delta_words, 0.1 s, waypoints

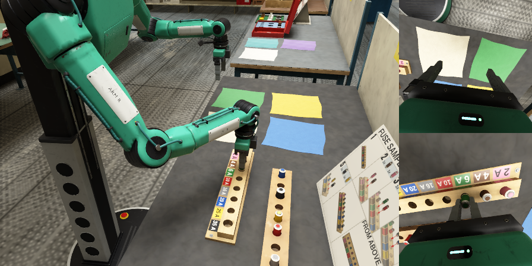R 138 689 870, 0 100 0, 26 0 96, 21. L 85 534 1358, 1 100 0, 27 0 96, 110. Base. Camera 1555, -1 54 84, 100 3 0

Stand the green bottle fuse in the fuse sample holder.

R down 6 near 1 tipaway 0 close 5 L left 1 down 1
